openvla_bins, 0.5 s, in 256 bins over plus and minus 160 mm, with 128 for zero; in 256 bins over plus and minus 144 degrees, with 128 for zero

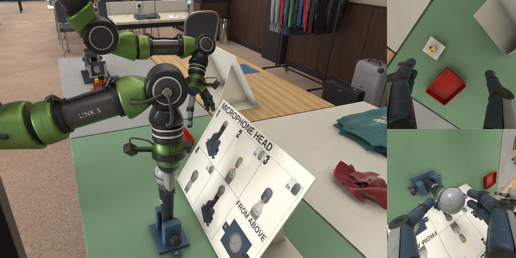R -63 96 726, -11 49 86, -15 -87 48, 62, tips 0 -41 145, 12 37 146, -12 37 146. L 25 -50 1143, 14 90 41, -51 42 -76, 126, tips 0 75 145, 12 -74 147, -12 -74 147. Base. Camera 632, 1 -89 -46

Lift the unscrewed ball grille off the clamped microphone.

126 127 129 127 176 153 129 128 129 128 128 128 128 128 128 128 128 128 128 128 128 128 255 128 128 128 128 128 128 128 128 128 128 128 128
